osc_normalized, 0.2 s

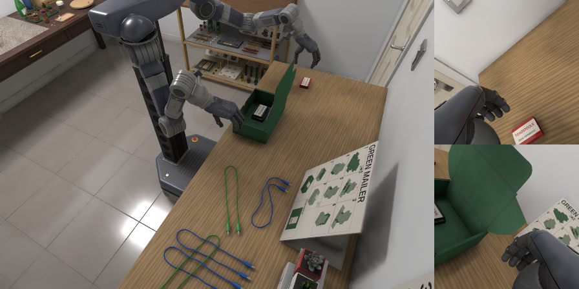R 451 -246 168, 12 6 -99, 90 42 14, 42, tips 15 18 124, 21 75 125, 4 75 125, -12 76 122, -27 77 110. L 575 302 128, -1 3 -100, -100 -5 1, 62, tips 15 -8 124, 21 -86 126, 4 -85 125, -12 -85 122, -27 -88 109. Base. Camera 756 -826 848, -34 54 -77, 88 48 -5

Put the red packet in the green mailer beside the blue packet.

[0.000, 0.000, 0.000, 0.000, 0.000, 0.000, 0.13, 0.000, 0.000, 0.000, 0.000, 0.000, 0.000, 0.000, 0.000, 0.000, 0.000, 0.000, 0.000, 0.000, 0.000, 0.000, 0.117, 0.093, -0.123, -0.033, 0.000, 0.011, -0.31, 0.000, 0.000, 0.000, 0.000, 0.000, 0.000, 0.000, 0.000, 0.000, 0.000, 0.000, 0.000, 0.000, 0.000, 0.000, 0.000, 0.000, 0.000]
